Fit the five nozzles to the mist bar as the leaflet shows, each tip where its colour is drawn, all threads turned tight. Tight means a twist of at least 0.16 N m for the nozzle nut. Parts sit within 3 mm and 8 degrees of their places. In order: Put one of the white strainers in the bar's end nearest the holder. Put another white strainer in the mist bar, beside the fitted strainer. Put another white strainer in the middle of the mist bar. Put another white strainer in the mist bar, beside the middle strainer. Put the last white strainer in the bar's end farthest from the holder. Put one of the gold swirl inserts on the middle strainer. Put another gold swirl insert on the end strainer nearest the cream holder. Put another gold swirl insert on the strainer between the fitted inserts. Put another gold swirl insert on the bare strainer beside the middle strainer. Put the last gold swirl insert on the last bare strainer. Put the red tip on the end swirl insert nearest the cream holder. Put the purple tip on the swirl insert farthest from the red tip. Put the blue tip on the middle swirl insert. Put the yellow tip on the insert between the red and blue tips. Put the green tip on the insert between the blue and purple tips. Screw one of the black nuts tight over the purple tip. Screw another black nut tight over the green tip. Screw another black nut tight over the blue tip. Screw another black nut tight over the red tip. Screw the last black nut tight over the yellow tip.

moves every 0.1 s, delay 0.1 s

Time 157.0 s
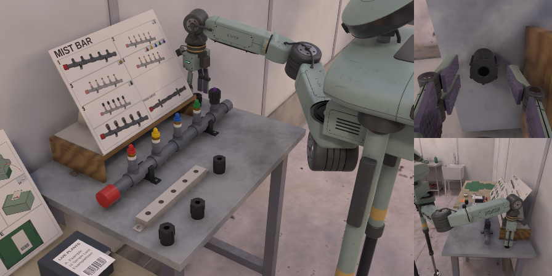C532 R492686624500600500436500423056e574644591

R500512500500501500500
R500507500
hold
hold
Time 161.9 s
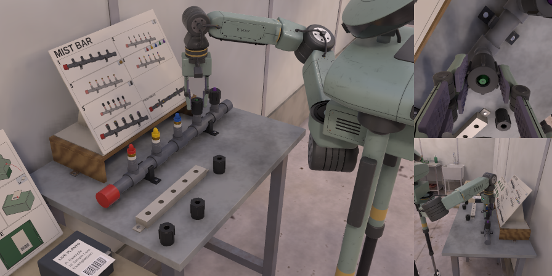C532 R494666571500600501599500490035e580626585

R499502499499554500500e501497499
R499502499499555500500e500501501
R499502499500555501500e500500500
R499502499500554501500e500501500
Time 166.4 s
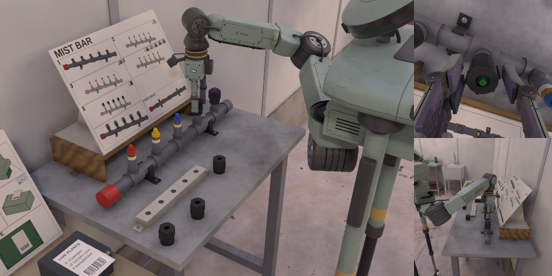C532 R494667571500600500492500400046e578634588

R500500500500445500500e501500500
R500501500500444500500e499503501
R500500500500445500500e501498499
R500500500500444500500e500501500
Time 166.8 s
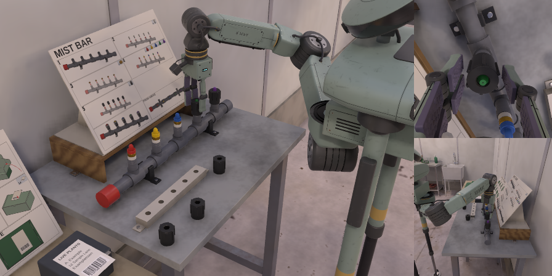C532 R494667571500600500566500425046e578634588

R500499500500444500500e501498499
R500500500500444500500e499502501
R500500500501445500500e501499500
R500500500500445500500e499502501
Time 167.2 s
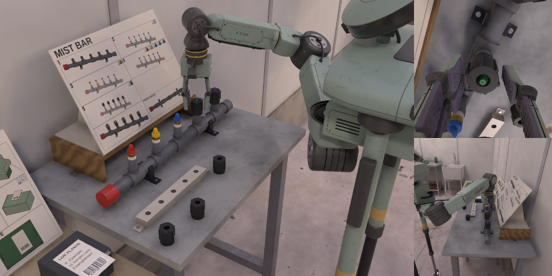C532 R494667571500600500600500496046e578634588

R500500500500444500500e501498499
R500500500500444500500e500501500
R500500500500443500500e501498499
R500500500500457500500e501497499
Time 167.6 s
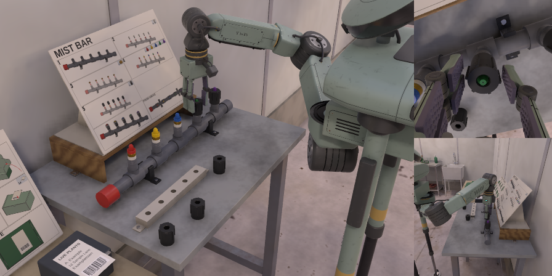C532 R494667571500600500572500569046e578634588

R500500501500477500500
R500500500
hold
hold
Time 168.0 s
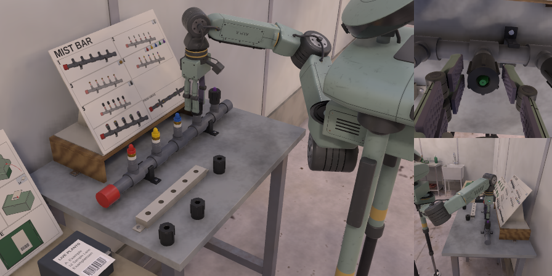C532 R494667571500600500548500588046e578633588

R500500500501500500484
hold
R500500500500500500500
hold
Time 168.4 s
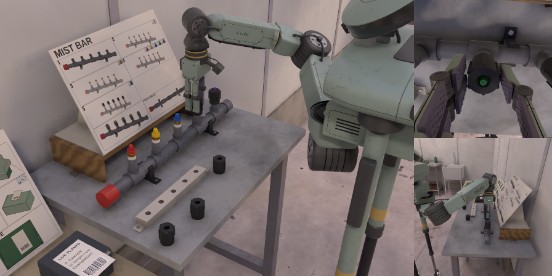C532 R494667571500600501548499588036e578633588

hold
hold
R500500500500512500493
R500500500500534500504
R500500500500550500500
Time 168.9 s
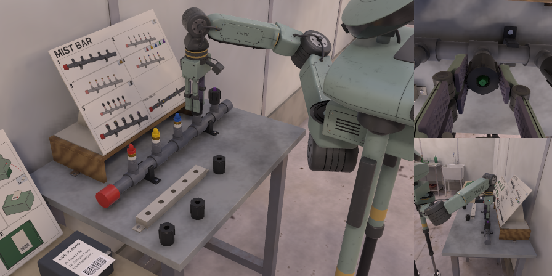C532 R494667571500600501553500585035e578633588

R500500500500555500500e508477490
R500500500500555500500e505487494
R500500500500555500500e502494497
R500500500500555500500e500502501
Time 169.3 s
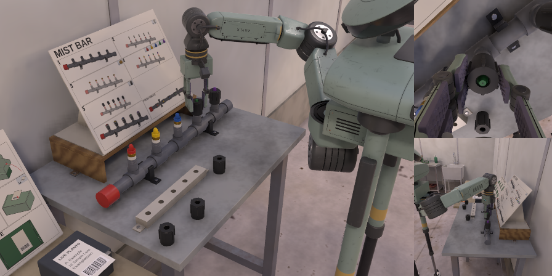C532 R494667571500600501597500525035e581626584

R500500500500556501500e501498499
R500500500500556501500e500500500
R500500500500556501500e500501501
R500500500500556501500e500501501
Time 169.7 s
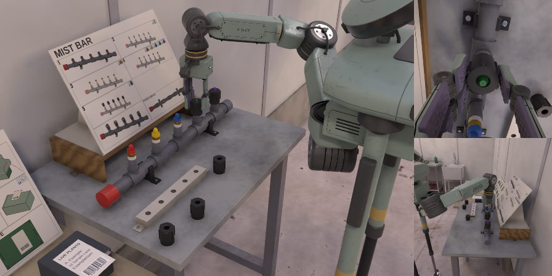C532 R494667571500600500586500448035e581625584

R500500500500556500500e501498499
R500500500500556500500e501498499
R500500500500557500500e500502501
R500500500500557500500e500501500
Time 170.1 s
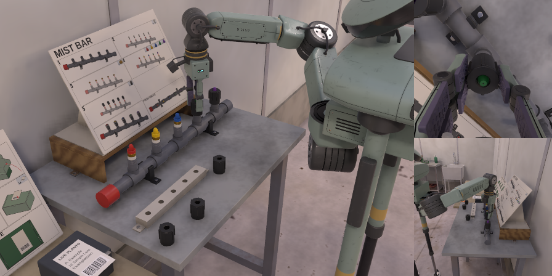C532 R494668571500600500523500403035e581625584

R500500500500557500500e499503501
R500500500501557500500e501498499
R500500500501556500500e500499500
R500500500500555500500e500500500
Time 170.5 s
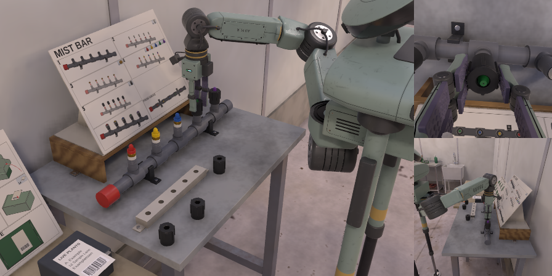C532 R494668571500600500445500417035e581625584

R500500500500556500500e500500500
R500500500500556500500e501498499
R500500500500555500500e501498499
R500500500500556500500e499502501
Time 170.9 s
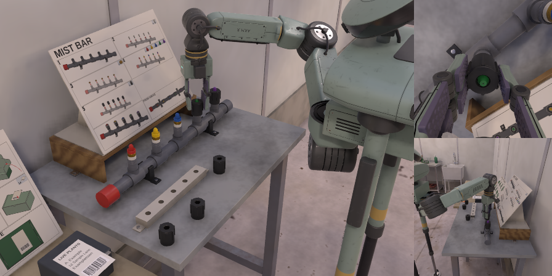C532 R494668571500600500402500482035e581625584

R500500500500556500500e500499499
R500500500500556500500e501495497
R500500500500555500500e501495498
R500500500500543500500
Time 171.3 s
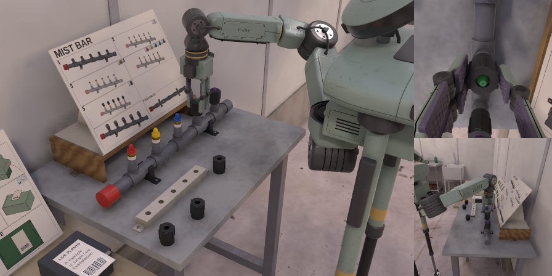C532 R494668571500600500419500559035e581624584

R500500500500523500500
hold
hold
hold
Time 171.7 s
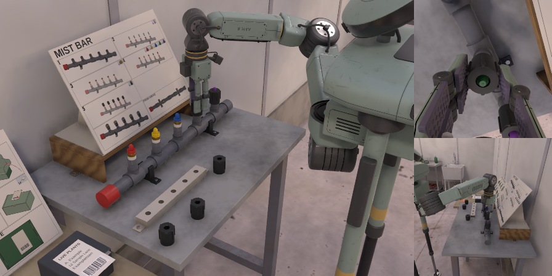C532 R494668571500600500448500586035e582622583

R500500500500500500511
hold
hold
hold
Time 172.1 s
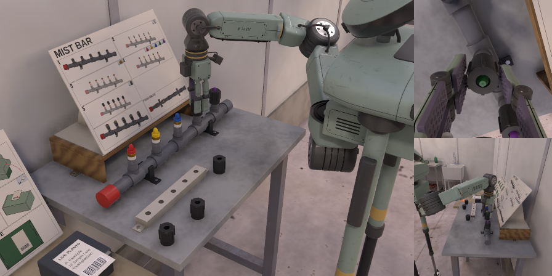C532 R494668571500600500448500586042e582622583

hold
hold
R500500500500488500500
R500500500500466500500e495516508
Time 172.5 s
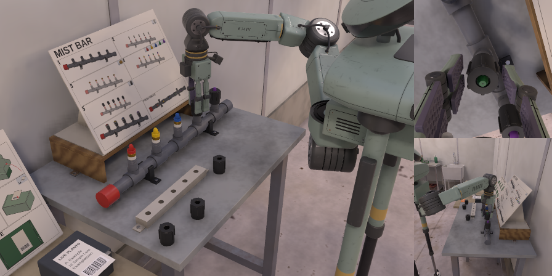C532 R494668571500600500447500585046e582622583

R499500500500450500500
R499500500500444500500
R500500500500444500500
R501500500500444500500
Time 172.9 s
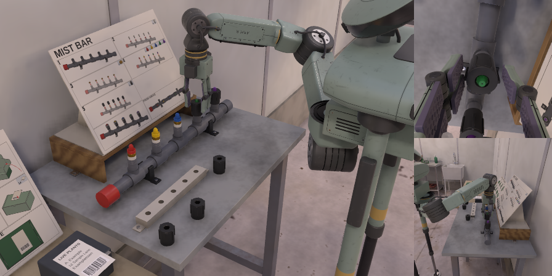C532 R494668571500600500405500532046e579630586

R500500499500443500500e497508503
R499501500501444500500e499500500
R500500500501445500500e501497499
R500500500500445500500e500500500
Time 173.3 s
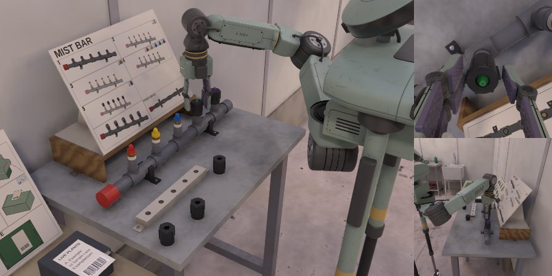C532 R494668571500600501412500452046e578634588

R500500500500445500500e500500500
R500500500500445500500e500500500
R500500500500444500500e500498499
R500500500500443500500e500500500
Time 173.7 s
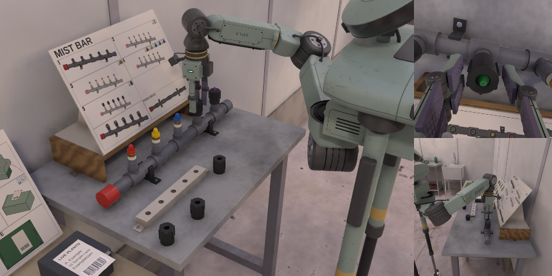C532 R494668571500600500473500404046e578634588

R500500500500445500500e500500500
R500500500500445500500e500500500
R500500500500444500500e500500500
R500500500500444500500e500500500
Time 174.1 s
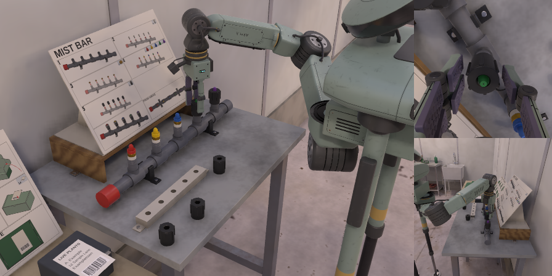C532 R494668571500600500551500414046e578634588

R500500500500445500500e500500500
R500500500500444500500e500500500
R500500500500443500500e500500500
R500500500501443500500e500500500
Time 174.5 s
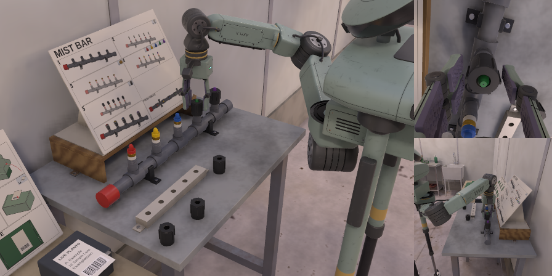C532 R494668571500600500597500477046e578634588

R500500500501445500500e500500500
R500500500500443500500e500500500
R500500500500445499500e500500500
R500500500500444499500e500500500
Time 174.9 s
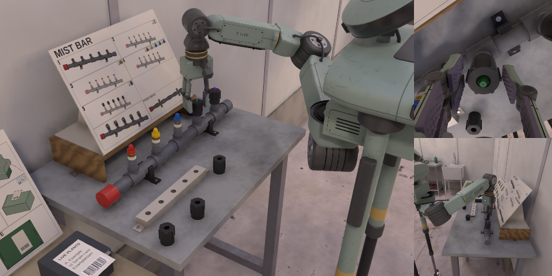C532 R494668571500600500584500554046e578634588

R500500500500456500500e502495498
R500500500500478500500
hold
hold
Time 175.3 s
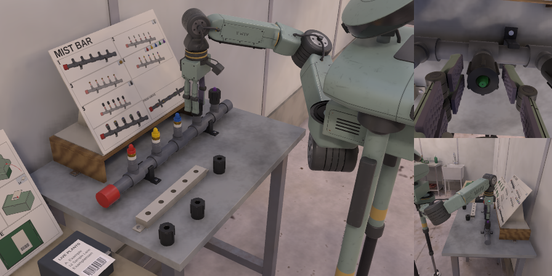C532 R494668571500600500548500588046e578633588

hold
R500500500500500500484
hold
hold
hold
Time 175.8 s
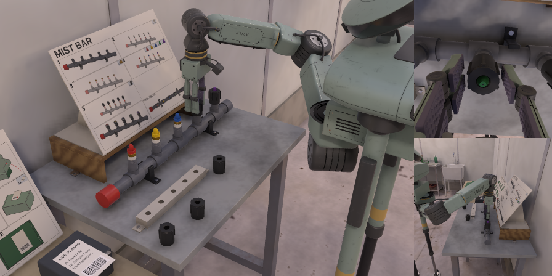C532 R494668571500600500548500588042e578633588

hold
hold
R500500500500512500493
R500500500500533500504
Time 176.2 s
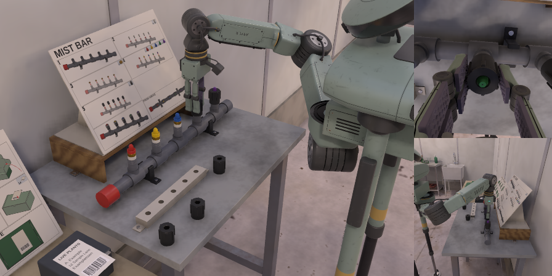C532 R494668571500600500548500588035e578633588

R500500500500550500500e508479491
R500500500500556500500
R500500500500556500500e504491496
R500500500500555500500e501501500
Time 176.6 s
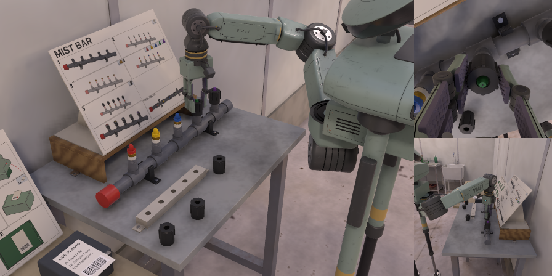C532 R494668571500600500590500544035e581625584

R500500499500556501500e501502501
R500500499500556501500e501498499
R500500500500555500500e501498499
R500500500500555500500e500503501
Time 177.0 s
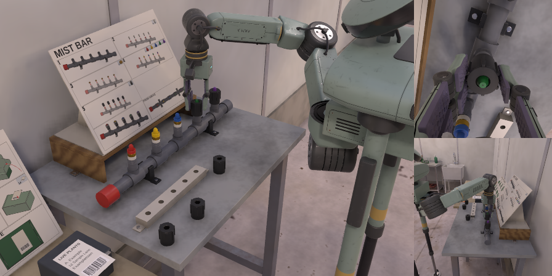C532 R494668571500600500594500466035e581625584

R500500500500556500500e500501501
R500500500500556500500e500503502
R500500500500556501500e501497499
R499500500500555500500e500500500
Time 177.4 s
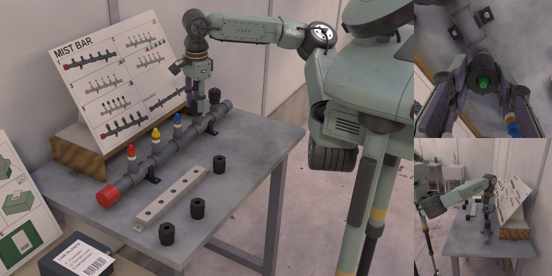C532 R494668571500600500541500409035e581626585

R499500500500557500500e500500500
R499500500500556500500e500501500
R500500500500555500500e500503501
R500500500500555500500e501500500
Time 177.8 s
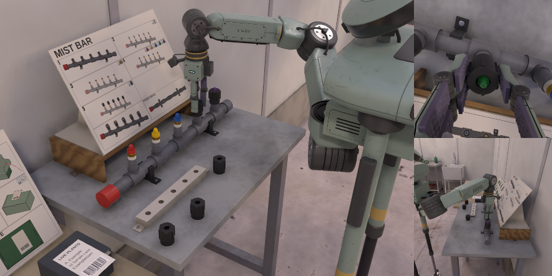C532 R494668571500600500462500407035e581625584

R500500500500555500500e500500500
R500500500500556500500e501498499
R500500500500556500500e500502501
R500500500500557500500e501497499
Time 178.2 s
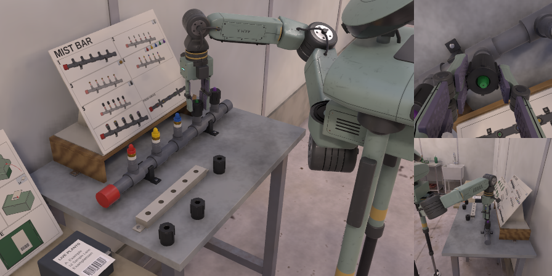C532 R494668571500600500408500462035e581626584

R500500500500556500500e500500500
R500500500500556500500e500501500
R500500501500556500500e500501500
R500500500500556500500
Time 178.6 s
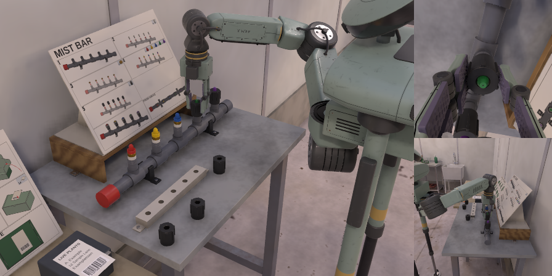C532 R494668571500600500409500541035e581626585

R500500500500544500500
R500500500500523500500e502492496
hold
hold
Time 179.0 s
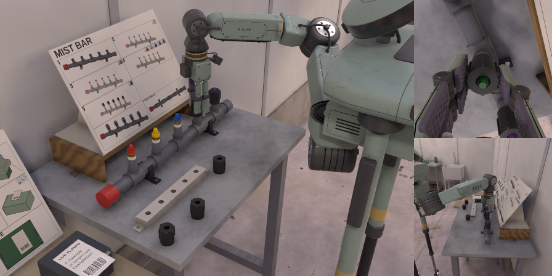C532 R494668571500600500448500585035e582622583

hold
R500500500500500500511
hold
hold
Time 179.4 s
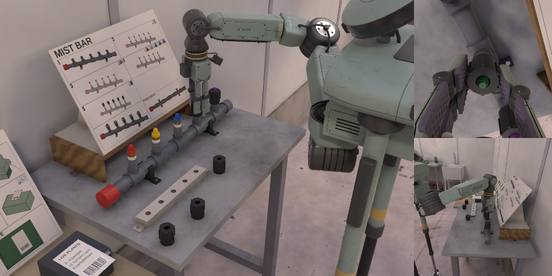C532 R494668571500600500448500586036e582622583

hold
R500500500500488500500
R500500500500468500500
R500500500500453500500
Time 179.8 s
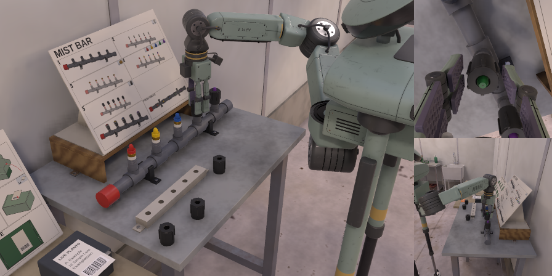C532 R494668571500600500444500583046e582623583

R500500500500447500500
R500500500501446500500e492523510
R500500500501447500500
R500501501500448500500e497510504
